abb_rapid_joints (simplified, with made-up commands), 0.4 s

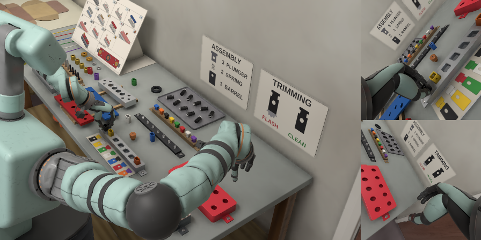R joints 65 125 -54 119 123 -50 22, 452 -425 193, 0 -1 -100, 99 17 0, 37, tips 13 14 105, 18 65 105, 3 64 106. L joints 88 71 -86 139 61 -80 108, 443 134 40, 3 -1 -100, -96 29 -3, 10, tips 13 -27 104, 18 -50 105, 3 -49 105. Torso joints 161. Base. Camera -229 -843 934, 59 55 -60, 69 -72 3
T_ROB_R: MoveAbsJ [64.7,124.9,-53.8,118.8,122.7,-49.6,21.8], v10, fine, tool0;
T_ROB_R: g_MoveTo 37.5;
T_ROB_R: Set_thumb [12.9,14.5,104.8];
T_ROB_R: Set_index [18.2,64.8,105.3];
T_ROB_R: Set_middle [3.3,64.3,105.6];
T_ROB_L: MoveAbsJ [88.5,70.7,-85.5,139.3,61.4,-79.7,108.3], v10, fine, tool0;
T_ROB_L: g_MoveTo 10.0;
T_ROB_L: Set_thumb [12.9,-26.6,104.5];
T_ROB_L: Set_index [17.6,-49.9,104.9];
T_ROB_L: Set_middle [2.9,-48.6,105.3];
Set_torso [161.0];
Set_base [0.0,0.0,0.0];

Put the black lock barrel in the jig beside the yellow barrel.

T_ROB_R: Set_thumb [13.0,14.2,104.8];
T_ROB_R: Set_index [18.1,64.7,106.0];
T_ROB_R: Set_middle [3.3,64.4,105.6];
T_ROB_L: MoveAbsJ [88.3,70.6,-85.5,139.3,61.3,-79.8,108.4], v10, fine, tool0;
T_ROB_L: g_MoveTo 11.5;
T_ROB_L: Set_thumb [12.9,-25.4,104.6];
T_ROB_L: Set_index [17.7,-51.2,105.1];
T_ROB_L: Set_middle [3.1,-49.6,105.3];
Set_base [0.1,0.1,0.0];
